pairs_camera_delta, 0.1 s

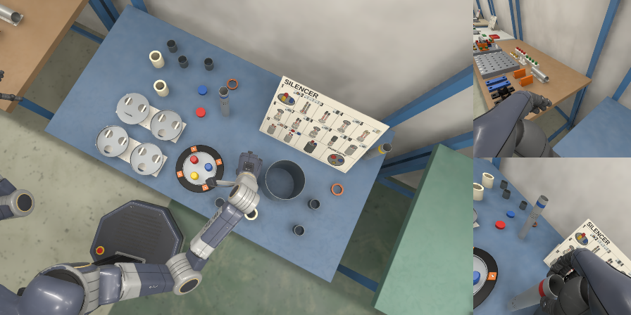R 24 35 1023, -3 17 99, 22 -96 17, 29, tips 15 25 124, 21 69 125, 4 69 125, -12 63 122, -28 65 109. L -766 -240 980, 48 -27 83, 65 75 -13, 96, tips 15 12 123, 21 -106 124, 4 -106 125, -13 -107 122, -28 -104 102. Base. Camera 1260, 1 -18 -98

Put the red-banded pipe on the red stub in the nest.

R: position x=-27 y=-14 z=-27 rotation rx=+0.0 ry=+0.2 rz=-0.3 grip=-16 thumb thumb_x=+3 thumb_y=+24 thumb_z=-7 index index_x=+0 index_y=-15 index_z=-4 middle middle_x=+1 middle_y=-7 middle_z=-2 ring ring_x=+0 ring_y=+0 ring_z=+0 little little_x=+0 little_y=+0 little_z=+0 | L: position x=+0 y=+0 z=+0
